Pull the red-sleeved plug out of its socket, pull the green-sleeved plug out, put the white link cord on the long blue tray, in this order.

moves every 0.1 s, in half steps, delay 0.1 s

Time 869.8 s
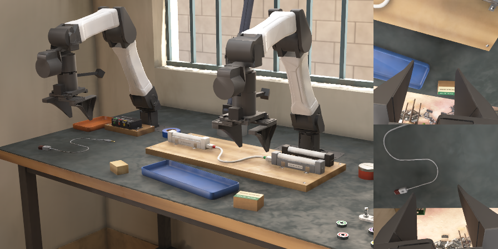C515 R415615711502600503582500442075 L537618627501600502582500443075

hold
R504500499500498500500
R511500498500496500497
R522500497498490499500
R538498494498480499496
R557496488496472501500
R576498482494464500496
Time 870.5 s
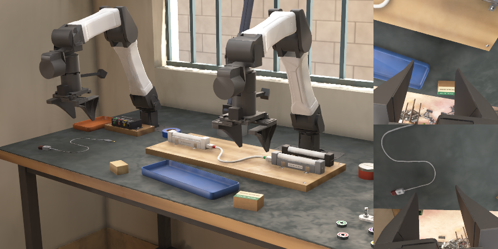C515 R420616710503600503586499449068 L537618627501600502582500443075

R595498478494460500500
R608500476494458500496
R619500474494456500500
R632500474494454500496
R638500474494454500500
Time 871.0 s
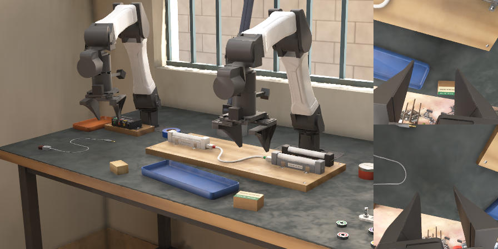C515 R443616705502600499598498480056 L537618627501600502582500443075

R636504473496456499496
R636506473496456499500
R637506471496456499496
R633506470494456500500
R627508470494456500495
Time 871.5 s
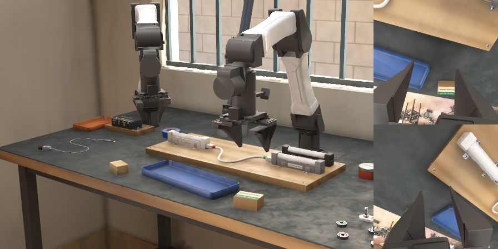C515 R475617698504600496599497517048 L537618627501600502582500443075

R619510476496454499500
R609512479496454499496
R597514483496456501500
R586516485496456501497
R573516485496456499500
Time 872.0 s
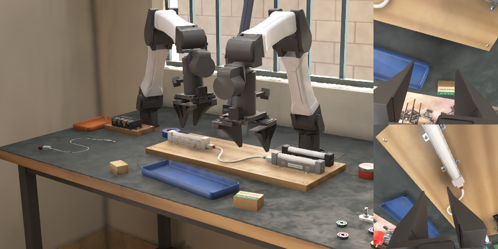C515 R500619692506600493587498550036 L537618627501600502582500443075

R562516487496460499500
R551516488496466501500
R541514491497472501500
R530512492498480499500
R521508495498486499497
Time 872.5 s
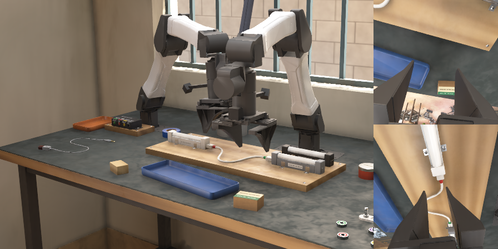C515 R513623690509599492569500572036 L536618627501600502582500443075

R512506496
R508504496500496500500
hold
hold
hold
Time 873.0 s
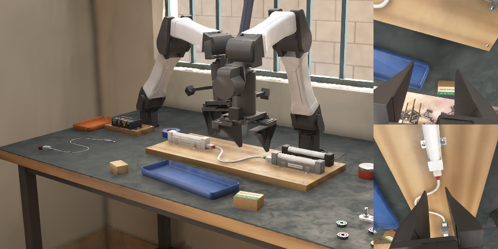C515 R514623689509599492566500575033 L537618627501600502582500443075

hold
R500506506
R496512511501500498500
R492526516503504499500
R497536516501506496500
R499538508499506496500
R501534504499506496500
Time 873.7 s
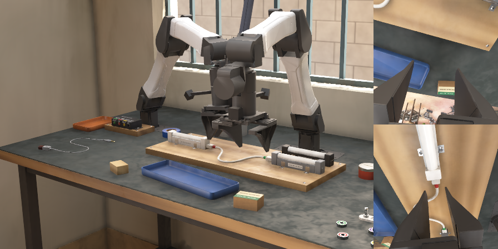C515 R513629692510599493568498573033 L536618627501600502582500443075

R500528500499506497500
R500522500499506497500
R500514500
R499506497499504497500
hold
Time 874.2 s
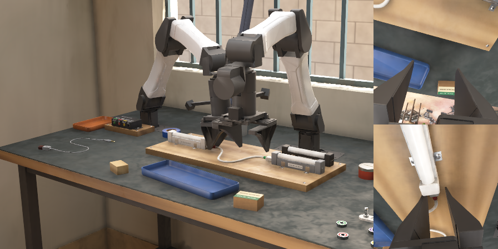C515 R513636692511599493571498571033 L537618627501600502582500443075

R499500497
hold
R500498500501500498467
R500498500
hold
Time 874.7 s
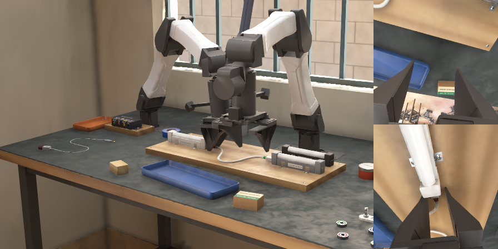C515 R513636691511599492571497570015 L537618627501600502582500443075

hold
R499498502500502500500
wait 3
R515496488494500494500
R531492471485498488500
R554484442474498478500
R583472414461496467500
R609456387448494454500
R633438362437492444500
R656418338424490433500
R677400320414486426500
R686390313409484422500
R680384317410486424500
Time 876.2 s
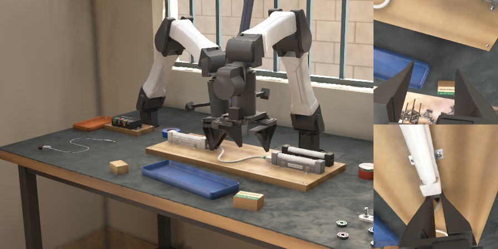C515 R521634685522596482570497572015 L537618627501600502582500443075

R602414400447490456500
R542462459477496479500
R514482484491498490500
hold
hold
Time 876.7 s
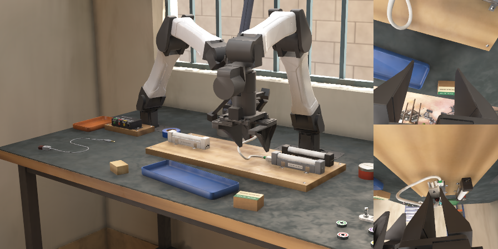C515 R538622667546578457566502575015 L537618627501600502582500443075

R494490498 L501500504500508500500
R472492503496500494500 L503502510499518502493
R437494512498504495500 L510502520499534504500
R407496517498506495500 L512500532498548506495
R387498520498506495500 L514496545497562508500
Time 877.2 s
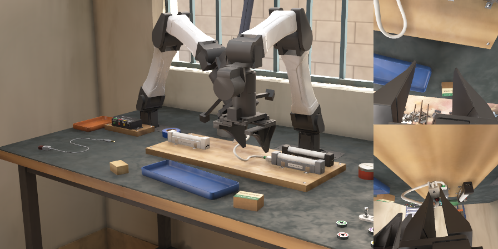C515 R527624670546578457568501573015 L538618630500600502570501428063

R385500521498506495500 L516496556499570508494
R398500520499506496500 L520500564499574508500
R418500518499504496500 L521504567499574508494
R443496512 L523506567497574508500
R462494506497502497500 L523508567497574508494
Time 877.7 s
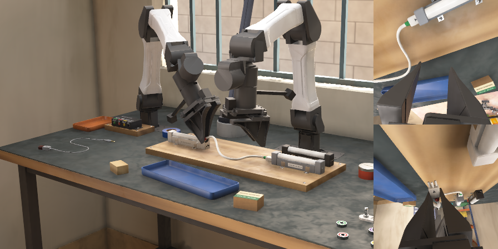C515 R505626676545578457571497570015 L542618644495600503518503402051

R479492499 L521510562500574506500
L519514555500572506494
L518516546499572508500
L515516541499572508496
L510514533498564506500
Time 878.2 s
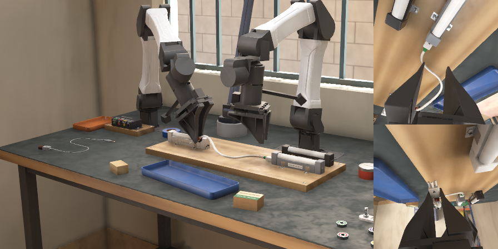C515 R502626676546578457571497570015 L547621656492599506460502408035

L506514525498554506500
L504510518501538504500
L502506511501526504500
L501502504499514502500
L501502503
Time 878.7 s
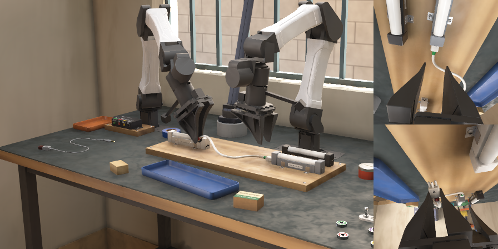C515 R502626676546578457571497570015 L548623660491599508435500424035

hold
hold
L507504498
L515508494502500501500
L519522494503498499500
L517536493503496499500
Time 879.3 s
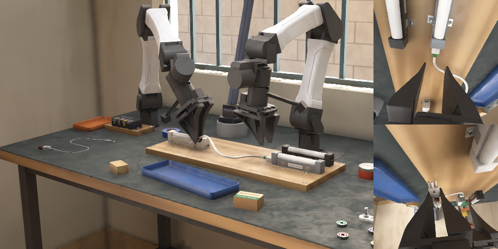C515 R502626676546578457571497570015 L550625659491599508435501424035

L512544496503496499500
L505544498503496499500
L500538500503496499500
L499532502503496499500
L502524501
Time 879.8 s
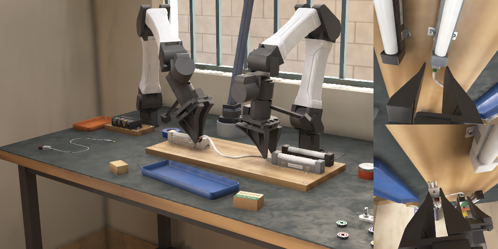C515 R502626676546578457571497570015 L551634659492599510437502422035

L502516501
L499508502
hold
hold
L501504503503498499465
L499506502
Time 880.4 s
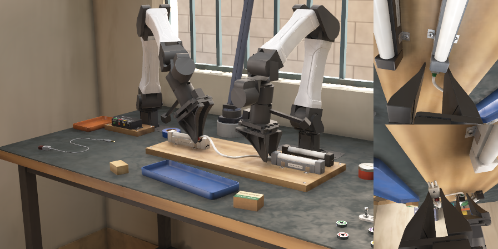C515 R502626676546578457571497570015 L551635659492599510438503422035

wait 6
L491504507505500504500
L483502513507502509500
L469502523513502517500
L450500534519504526500
L434498545526506534500
L417496556532508543500
L402492568538508549500
L389488576542510557500
L383486580545512560500
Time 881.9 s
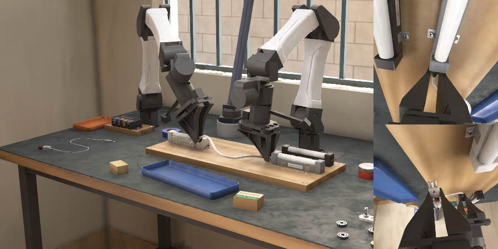C515 R502626676546578457571497570015 L550636660490599512438503422015

L381486580545512560500
L398486568
L451488532521504526500
hold
hold
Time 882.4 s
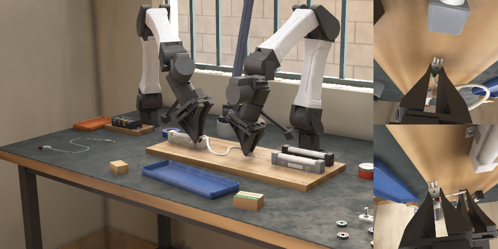C515 R502626676546578457571497570015 L537634670469590531433503426015

hold
R493490489496500501500 L484494492
R490486486497500503500 L481490481501502504500
R484482478498500506500 L477484462497504501500
R479482469499500508500 L472480446499506497500
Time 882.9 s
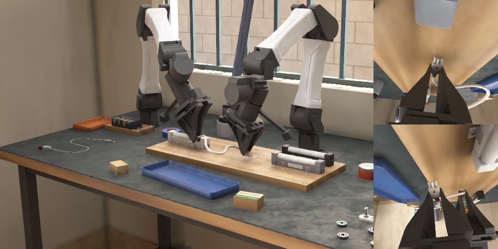C515 R501624675544579457572498570015 L534633666469590531433502426015

R470486460502500513500 L467476425498508495500
R461492455505500517500 L466476410496510492500
R455498453505498521500 L464480396494514487500
R452506454506498525500 L463486392493516485500
R456514457508498530500 L463494392491516482500
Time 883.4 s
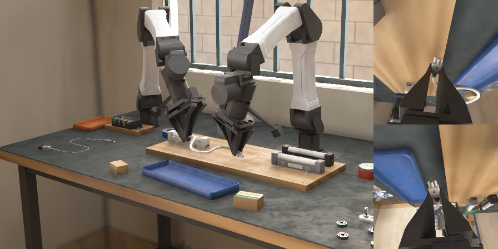C515 R492623666532586461571506570015 L526628645478593529427504432015

R461520459510498533500 L467502400492518480500
R462524463513498536500 L472508410491520478500
R464524470512500538500 L476512422490520475500
R474522478513498536500 L484514435489518477500
R484518486511498529500 L486512449492516480500
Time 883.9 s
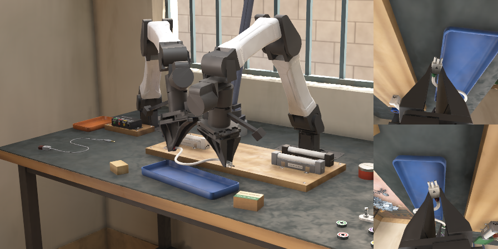C515 R483628659506595470567519572015 L520629625499597523419512442015

R491512490507498522500 L490510467494512485500
R492508493506498515500 L492506480496508492500
R495506496 L497504490
L497502497501504498500
hold
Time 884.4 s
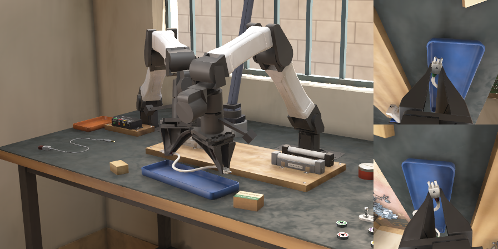C515 R482629657497596473564522573015 L518630620506598520417516446015

hold
R501514498502500501500 L501510496498500499500
R503526497505500498500 L501518496
R507542498508498494500 L500532500497502501500
R506552500507498492500 L500540500497502503500
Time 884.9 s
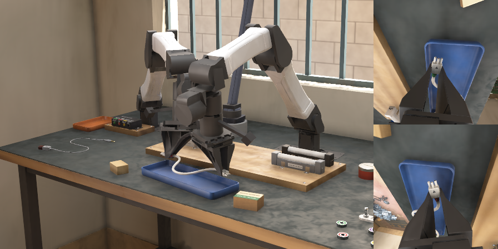C515 R482633657498597476564519574015 L518633619505598519417515446015

R502552501507498492500 L500542500
R498546499506500494500 L500530500495502502500
R496534499 L499518497
R498528499503500497500 L501512496
L501504498
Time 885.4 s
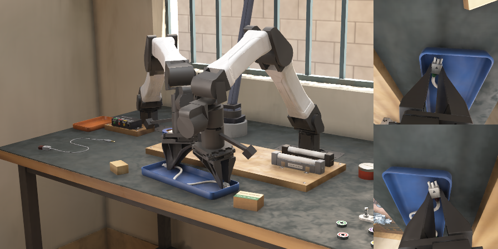C515 R483640657503598479565514575015 L518640619504598517417513446015

hold
R496528501
hold
L501504498
R496530499504500499510 L501504498500502500510
R494526498504500499507 L496500499500502500507
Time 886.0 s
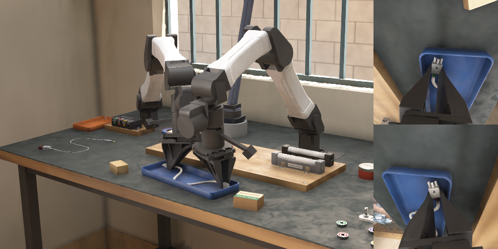C515 R483639657503598478565515575019 L519640619504598517417513446025

R495524496 L495498496
R496522499 L496496492
R496516499 L495492496
R496504501500500500500 L499482497
R496490501499500502500 L501468498
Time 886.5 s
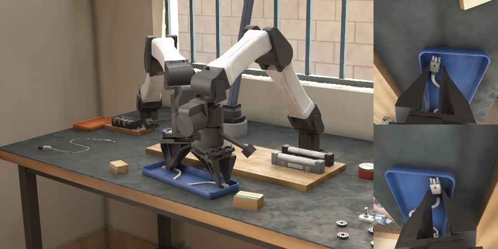C515 R482639657503598479565514575022 L518638619504598517417513446022

R493458508496500505500 L506442500499502502500
R488426517494500506500 L520418498
R483408536497500501500 L542410500496500505500
R483412555505500493530 L563420503496500505531
R487436568 L570442505
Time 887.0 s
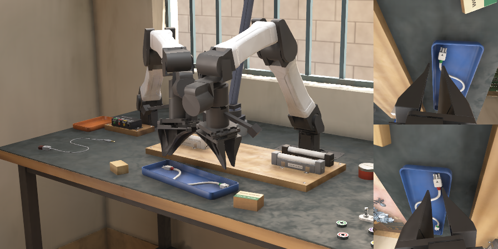C515 R480626663502598479565515575026 L525623619502599516416511447037

R486462565 L567466508
R485484554 L552484509
R490492535 L535492508
R494496517 L520494505
hold
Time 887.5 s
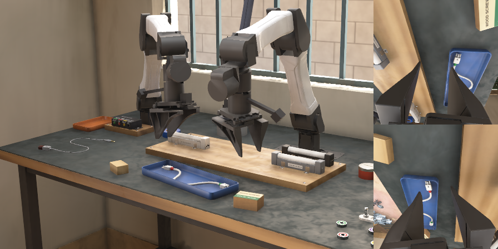C515 R477621674503598481565513575052 L535618620502599516416510447053

R497494501
hold
hold
hold
hold
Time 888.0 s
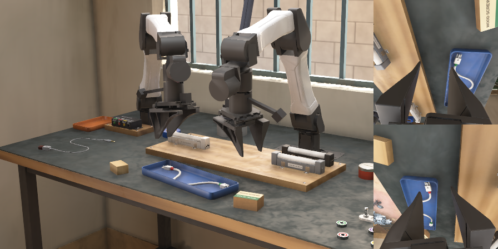C515 R477621674503598481565513575052 L535618620502599516416510447053

hold
hold
hold
hold
hold
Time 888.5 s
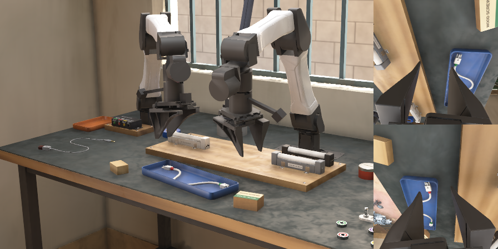C515 R477621674503598481565513575052 L535618620502599516416510447053

done
